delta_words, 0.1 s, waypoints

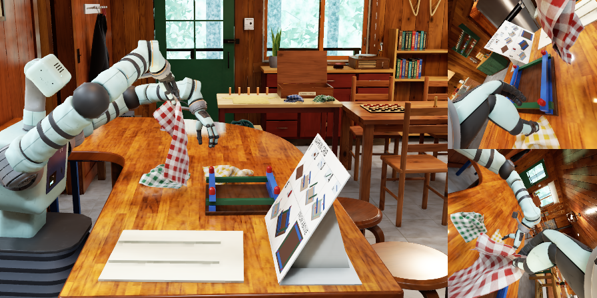R -154 292 1770, 33 94 7, 17 -14 98, 0, tips 14 34 104, 14 46 104, 3 40 106. L -64 467 1936, 0 100 0, -68 0 73, 44, tips 12 -11 105, 18 -68 106, 3 -68 106. Base. Camera 1626, 0 24 97, 100 0 0

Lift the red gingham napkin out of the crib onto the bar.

R right 1 down 1 near 1t502526487i502486494m501489493 L right 0 tipaway 0 open 1t500500500i500500500m500501500 B500500500
